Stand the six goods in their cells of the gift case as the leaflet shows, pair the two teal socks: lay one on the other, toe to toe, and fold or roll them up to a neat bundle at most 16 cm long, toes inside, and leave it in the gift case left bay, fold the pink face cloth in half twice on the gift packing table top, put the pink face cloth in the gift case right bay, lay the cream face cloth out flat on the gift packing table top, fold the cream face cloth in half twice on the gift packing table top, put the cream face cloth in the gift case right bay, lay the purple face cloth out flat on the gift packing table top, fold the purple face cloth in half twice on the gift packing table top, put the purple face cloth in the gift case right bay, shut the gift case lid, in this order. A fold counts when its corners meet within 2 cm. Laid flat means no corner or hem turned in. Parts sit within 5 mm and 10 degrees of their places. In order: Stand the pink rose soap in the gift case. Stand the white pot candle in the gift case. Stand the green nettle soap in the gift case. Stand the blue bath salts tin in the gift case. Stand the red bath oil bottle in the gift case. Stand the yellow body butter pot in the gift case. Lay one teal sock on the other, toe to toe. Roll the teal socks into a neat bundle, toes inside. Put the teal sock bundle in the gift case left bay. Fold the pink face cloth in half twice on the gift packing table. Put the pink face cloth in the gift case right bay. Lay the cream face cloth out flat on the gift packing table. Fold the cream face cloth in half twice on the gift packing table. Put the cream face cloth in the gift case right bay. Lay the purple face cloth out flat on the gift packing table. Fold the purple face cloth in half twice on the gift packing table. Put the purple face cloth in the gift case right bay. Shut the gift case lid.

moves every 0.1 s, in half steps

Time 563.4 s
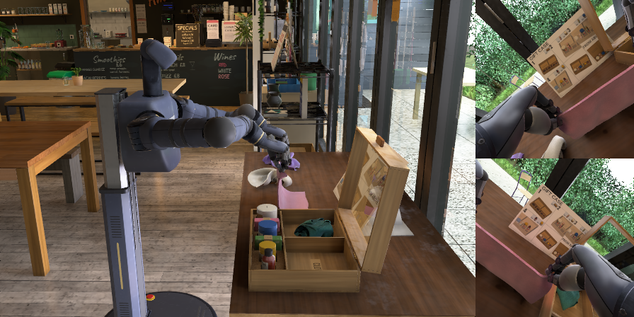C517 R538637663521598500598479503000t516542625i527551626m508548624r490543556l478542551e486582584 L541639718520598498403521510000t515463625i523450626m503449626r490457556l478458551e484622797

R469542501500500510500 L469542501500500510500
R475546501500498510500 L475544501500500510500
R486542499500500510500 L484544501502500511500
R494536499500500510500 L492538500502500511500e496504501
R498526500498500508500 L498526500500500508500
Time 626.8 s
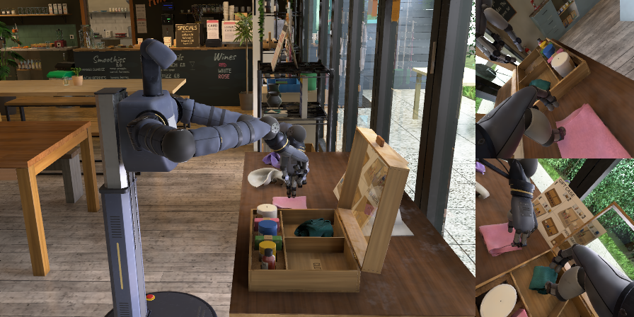C517 R544633623500600500588499547026t515526624i524568625m506567625r490540566l478540560e460585561 L547661666500600501510499599044t515483624i524423625m506423625r490460566l479461560e505616751

L506518499508496500500m500496500
L507524497511496498500
L510528494515494499500
L513534497516494499500
L511538496515494499500
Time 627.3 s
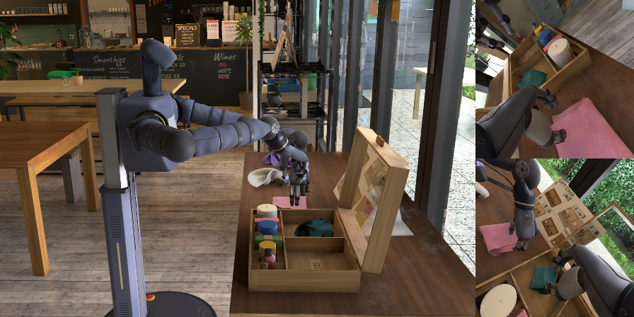C517 R544633623500600500588499547026t515526624i524568625m506567625r490540566l478540560e460585561 L550668665500599514506486599050t515486624i524421625m506421625r490460566l479461560e505615745

L509542496513496499500
L507540497
L502534500502498498500
L500524502
L500514500
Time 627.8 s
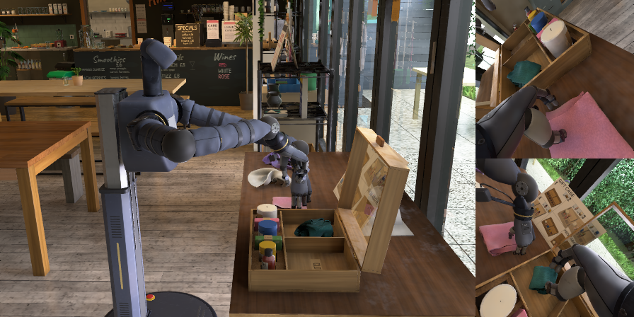C517 R544633623500600500588499547026t515526624i524568625m506567625r490540566l478540560e460585561 L551677665500598518503482598050t515486624i524421625m506421625r490460566l479461560e504618740

L500506500
hold
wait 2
L500500502t500494500i500505500m500505500
L499498504
L501496506498500500500i500505500m500505500
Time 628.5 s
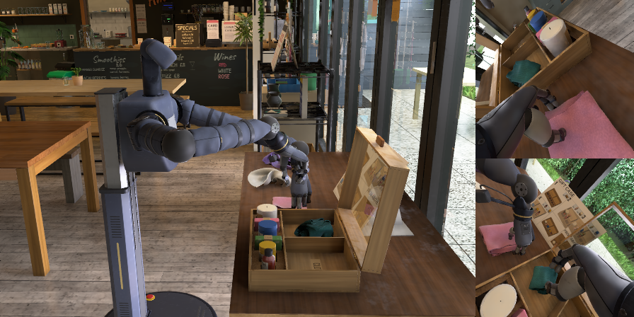C517 R544633623500600500588499547026t515526624i524568625m506567625r490540566l478540560e460585561 L551678666501598518503482598043t515482624i524424625m506424625r490460566l479461560e504619741

L500496508496500501500t500496500i500505500m500505500
L500496508494500501500t500496500i500505500m500505500
L500496508492500500500m500505500
L500496508t500497500i500505500m500505500
L500498508496500501500t500496500i500505500m500505500
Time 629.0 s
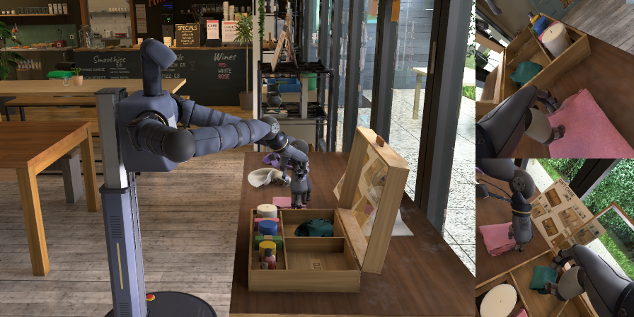C517 R544633623500600500588499547026t515526624i524568625m506567625r490540566l478540560e460585561 L551677667500599513503487599033t515478624i524430625m506430625r490460566l479461560e504620745

L500498508496500501500t500496500m500505500
L499498506496500499500t500496500i500505500m500505500
L499498506t500496500i500505500m500505500
L500498508t500496500i500505500m500505500
L500498508t500495500i500505500m500506500
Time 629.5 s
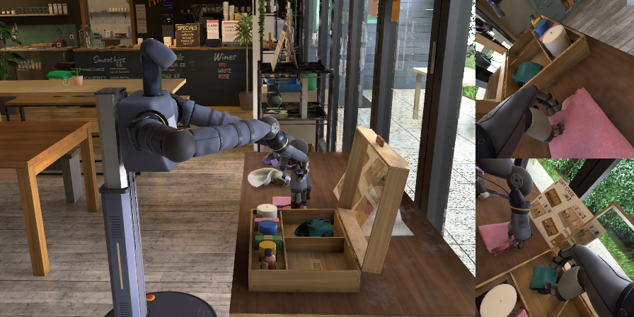C517 R544633623500600500588499547026t515526624i524568625m506567625r490540566l478540560e460585561 L551676669501599510503490599019t515472624i524438625m506438626r490460566l479461560e504621748

L501498506t500495500i500505500m500506500
L501498506502500500500t500495500i500505500m500506500
L499500506504500501500t500495500i500506500m500506500e504490501
L499500504t500494500i500506500m500507499
L500500500502500500500t500494500i500506500m500507499
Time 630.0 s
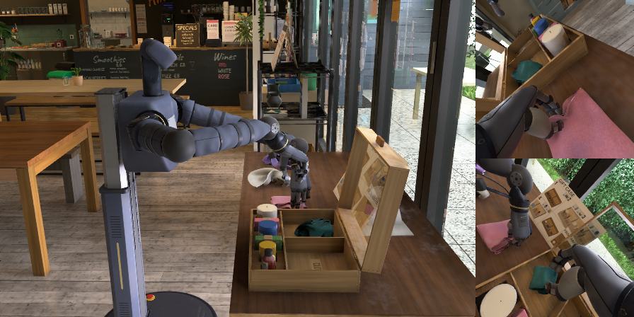C517 R544633623500600500588499547026t515526624i524568625m506567625r490540566l478540560e460585561 L551676671500599512503488599008t515468625i524445626m507445626r490460566l479461560e504619749

Lt500492499i500507499m500507499
Li500507498m500507499
Lt500487496i498506498m499506497r500500499l500500499
Lt501479494i497509497m498509495r500500497l500500498
Lt502472490i496511496m498512493l501500497
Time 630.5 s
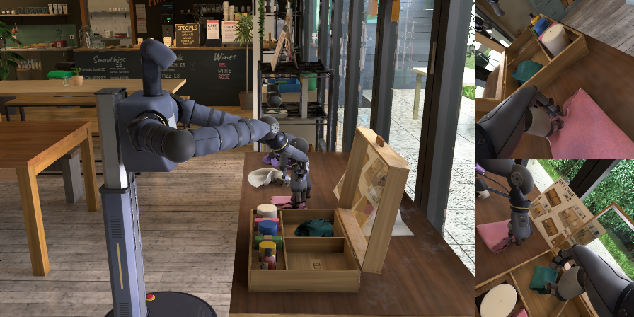C517 R544633623501600500588499547026t515526624i524568625m506567625r490540566l478540560e460585561 L551675670500599513503487599003t515467626i524449626m506449626r490460565l479461559e504619748

Lr500500497
L501498504r500500497l501499497
L501494506i496511496r500500497
L500488508498500500500m497512494r500500497l500500498
L499484512496500499500r500500497l500500498
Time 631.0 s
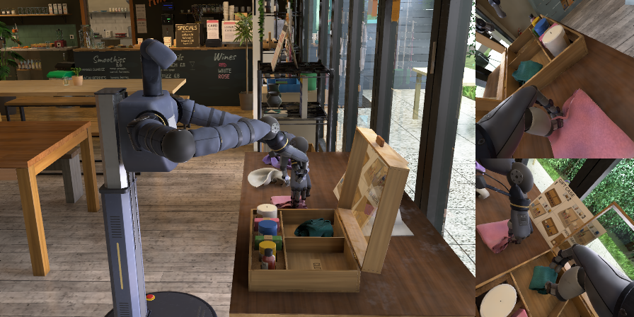C517 R544633623500600500588499547026t515526624i524568625m506567625r490540566l478540560e460585561 L551674671500599512504488599001t515466626i523450626m508449626r490460561l479460555e504619750

L501480516496500499500l500500498
L500478518496500501500r500499497l500499498
L501478516496500501500l500499498
L501484515496500501500
L500488510r500499499l500499499
